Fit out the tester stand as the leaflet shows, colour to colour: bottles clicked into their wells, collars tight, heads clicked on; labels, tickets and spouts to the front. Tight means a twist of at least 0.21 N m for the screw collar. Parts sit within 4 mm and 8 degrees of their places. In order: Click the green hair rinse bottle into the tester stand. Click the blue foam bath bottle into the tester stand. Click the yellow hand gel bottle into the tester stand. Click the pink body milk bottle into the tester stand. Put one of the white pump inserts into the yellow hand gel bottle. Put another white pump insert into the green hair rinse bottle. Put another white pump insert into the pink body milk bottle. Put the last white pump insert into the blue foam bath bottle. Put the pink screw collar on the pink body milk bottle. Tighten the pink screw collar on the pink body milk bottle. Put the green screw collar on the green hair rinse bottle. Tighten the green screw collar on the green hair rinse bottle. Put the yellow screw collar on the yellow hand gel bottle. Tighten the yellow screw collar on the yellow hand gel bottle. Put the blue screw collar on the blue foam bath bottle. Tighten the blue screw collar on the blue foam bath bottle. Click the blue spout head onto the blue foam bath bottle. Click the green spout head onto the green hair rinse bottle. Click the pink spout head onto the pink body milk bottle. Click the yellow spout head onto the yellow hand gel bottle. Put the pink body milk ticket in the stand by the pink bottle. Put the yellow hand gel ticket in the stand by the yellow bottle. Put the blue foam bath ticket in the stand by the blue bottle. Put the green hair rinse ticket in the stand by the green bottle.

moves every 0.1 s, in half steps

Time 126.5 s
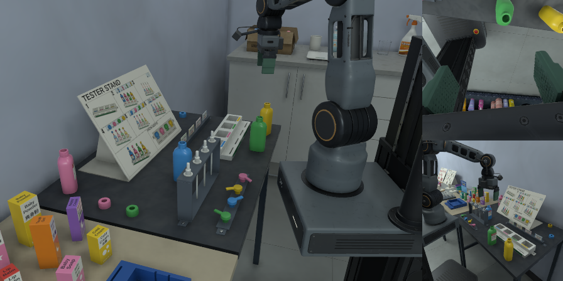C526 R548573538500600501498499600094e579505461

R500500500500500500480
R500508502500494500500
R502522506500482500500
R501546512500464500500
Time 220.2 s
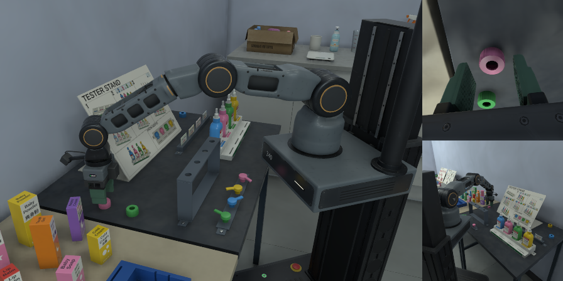C526 R430645453500600500507500600049e506560469

R500526498
R500534498
R500530500500500500474
R500518500
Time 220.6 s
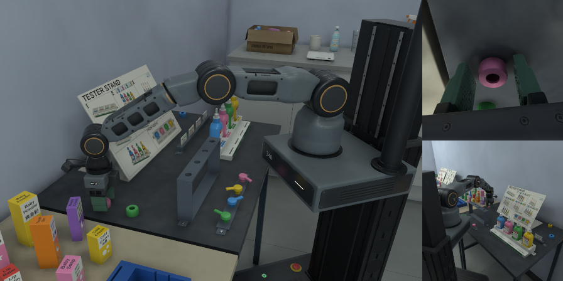C526 R430651453500600500506500600049e505565469

hold
R500500500
hold
hold
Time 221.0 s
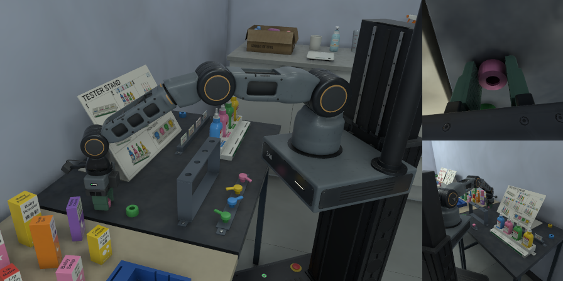C526 R430651453500600500506500600032e505565469

R500498500
R504486502500498500500
R508474508500494500500
R521468527500486500500
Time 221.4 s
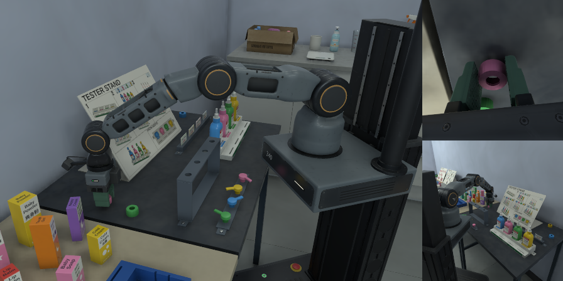C526 R431648454500600500503500600032e506562469

R534468544500476500500
R551464565500466500500
R562460577500456500500
R568458583500452500500
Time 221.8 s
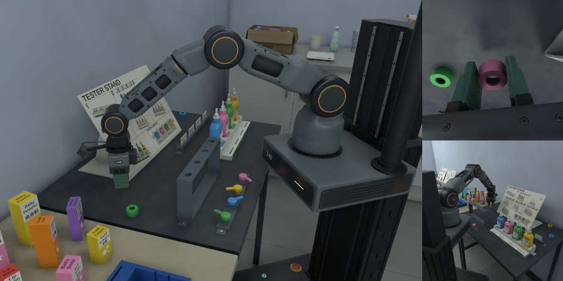C526 R442640468499600499476500597032e510544475

R568458585500452498500
R568458585502452498500
R568458585502450498500
R570458586500450500500
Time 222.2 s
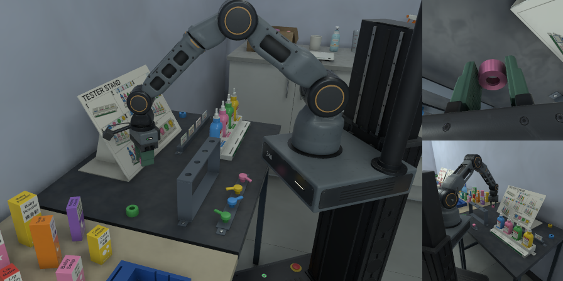C526 R455633483499600500448500586032e519527484

R570458586500452498500
R568458585500452498500
R568458585502450498500
R568458587502450500500
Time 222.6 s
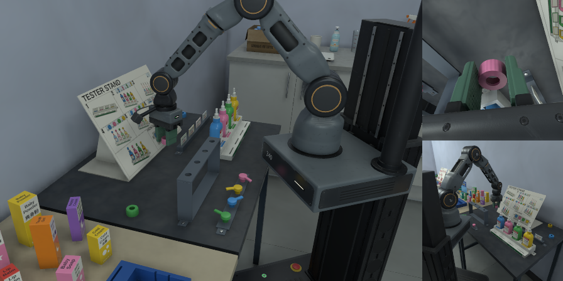C526 R471623503499600500419500559032e530516492

R568458587500452500500
R568458585500452498500
R568458585500452498500
R568458585502450500500
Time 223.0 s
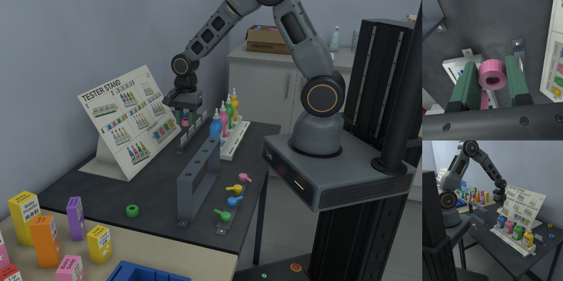C526 R485614521499600499404500528032e543508498

R568460587502450500500
R568462589500450498500
R568466589500450498500
R570472590500450500500
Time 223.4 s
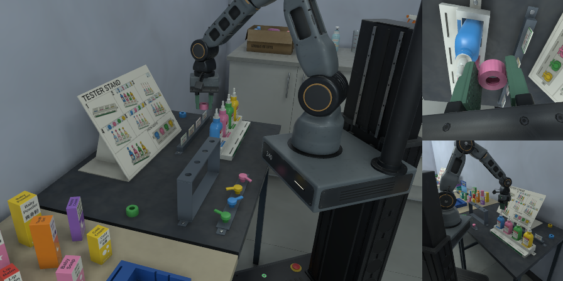C526 R500607539499600500400499492032e554504502

R572478590502450500500
R568486587502452500500
R558494579500456498500
R541502556500468498500
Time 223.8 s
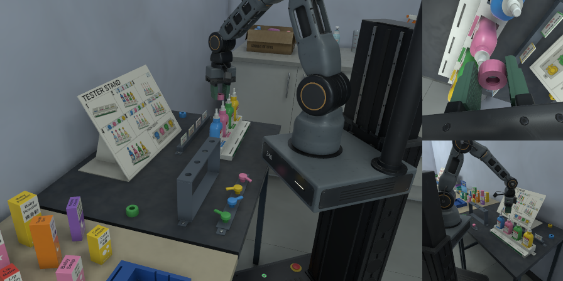C526 R513605555499600499408499460032e560503506

R524506535502480498500
R511504517
R504500506500498500500
hold
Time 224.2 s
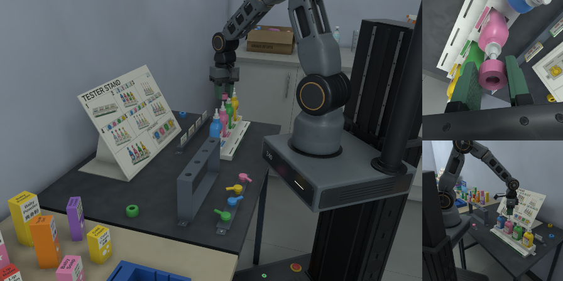C526 R516605558500600500411500455032e560503508

hold
R498512498
R498526498
R500538498
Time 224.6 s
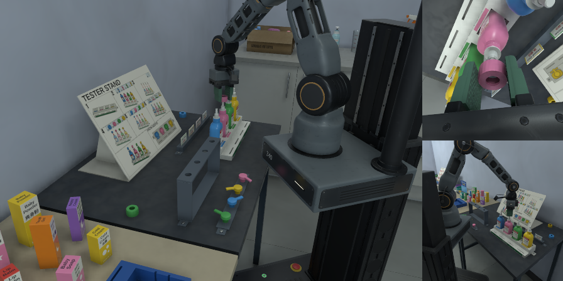C526 R515608558500600500411500455032e559504509

R500542500502500500500
R500540500
R500534500
R500528500
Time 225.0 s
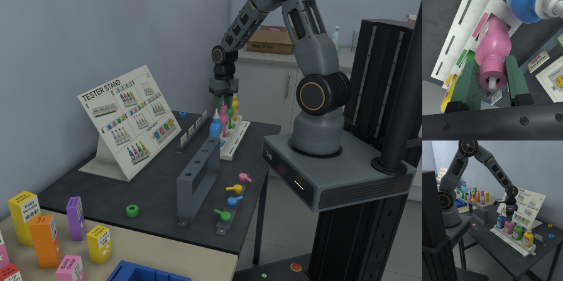C526 R515617558500600501411500455032e556507513

R500522500500504500500
R500514500500522500500
R498504500500546500500
R498504500500576500500
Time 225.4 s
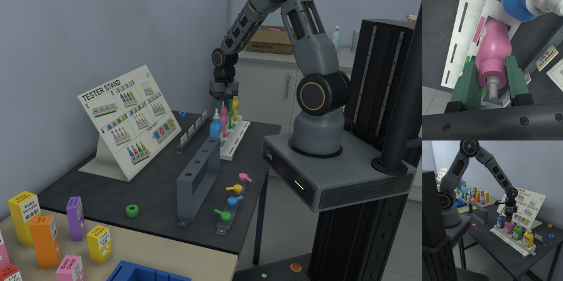C526 R516618558500600501403500476032e555508514

R498504500500598500500
R496504500500608500500
R496504502500610500500
R496504502500612500500
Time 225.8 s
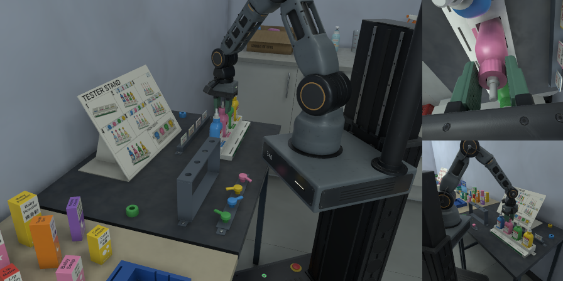C526 R515619558500600500409500541032e555508514

R496504502500612500500
R498504502500612500500
R498504502500612500500
R498504502500612500500
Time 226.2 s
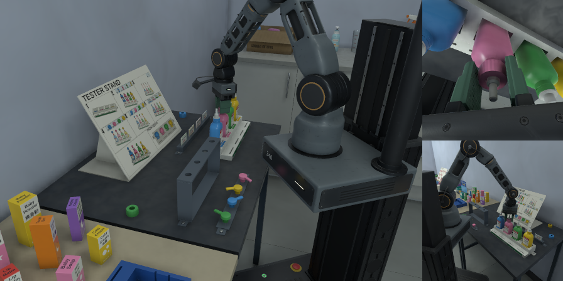C526 R515619558500600500475500597032e555508514

R498504502500612500500
R498504502500612500500
R498504502500612500500
R498504502500612500500
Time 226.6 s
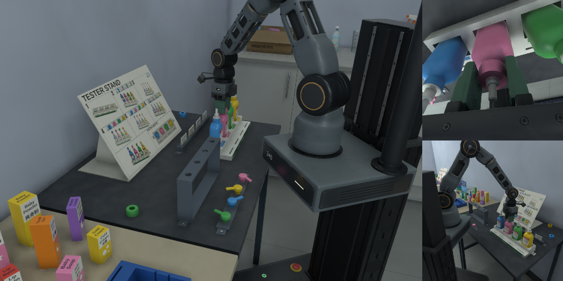C526 R515619558500600500551500586032e555508514

R498504502500612500500
R498504502500612500500
R498504502500612500500
R498504502500612500500
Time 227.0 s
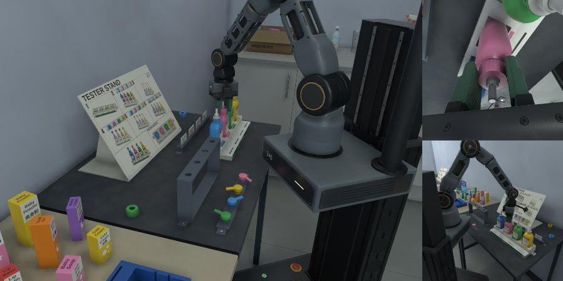C526 R515619559500600500597500523032e554508515

R498504502500612500500
R498504502500614500500
R498504502502614500500
R498504500502612500500
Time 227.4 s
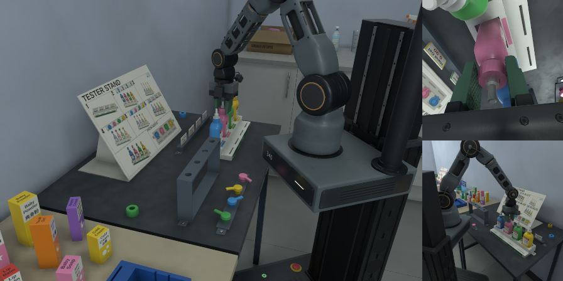C526 R516619559500600500584500446032e555508515

R498504500502612500500
R498504500500612500500
R498504500500612500500
R498504500502612500500
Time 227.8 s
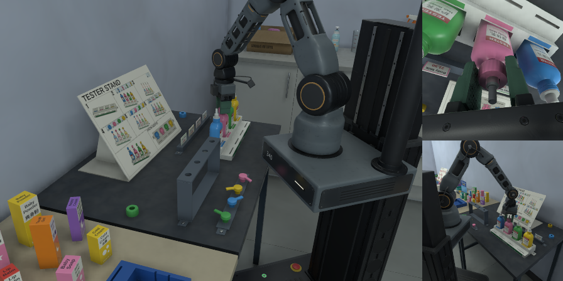C526 R516619558500600500521500402032e555508515

R498504500500612500500
R498504500500612500500
R498504500500604500500
R498504500500568500500
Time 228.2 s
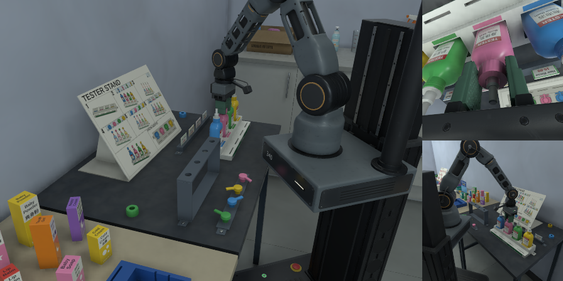C526 R516619558500600500455500411032e555508515

R498504500500528500500
hold
hold
R500500500
hold
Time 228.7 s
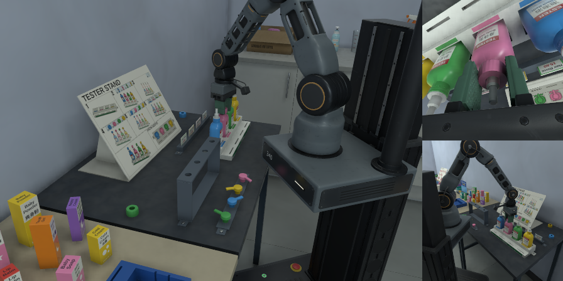C526 R516619558500600500445500417032e555508514

hold
hold
R498500500500500500510
hold
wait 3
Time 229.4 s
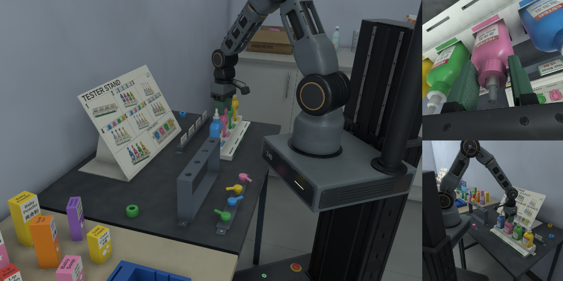C526 R516619558500600500444500417038e555508514

hold
R502500500500498500500
R500502500500482500500
R500504502500460500500
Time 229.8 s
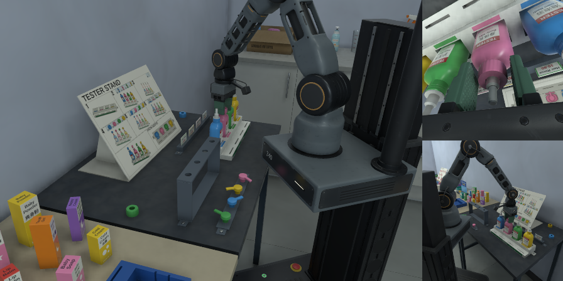C526 R516620558500600500452500412042e555508515

R498502502500428500500
R500500502500402500500
R500500500500390500500
R500500500500388500500
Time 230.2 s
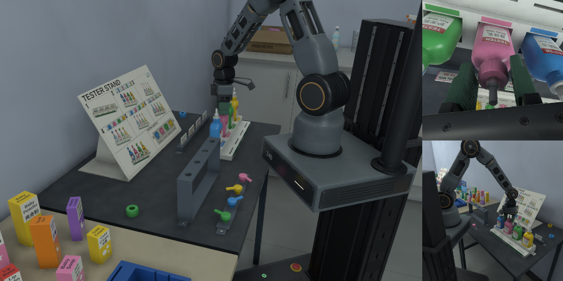C526 R516620558500600501519501402042e554508515

R498500500500386500500
R498500500500386500500
R500500500500386500500
R500500500500386500500
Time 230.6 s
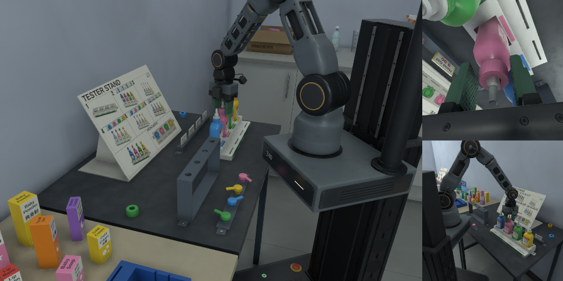C526 R515620558500600501585501447042e554508515

R500500500500386500500
R500500500500386500500
R500500500500386500500
R500500500500386500500
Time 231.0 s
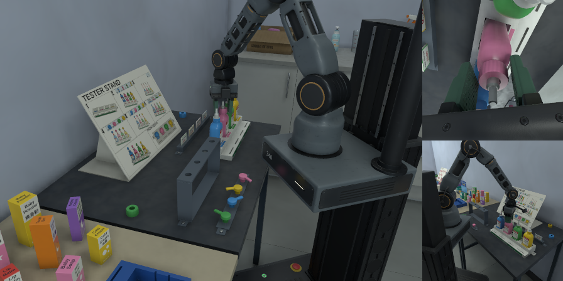C526 R515620558499600501597500526042e554508515

R500500500500386500500
R500500500500386498500
R500500500500388498500
R500500500500386500500
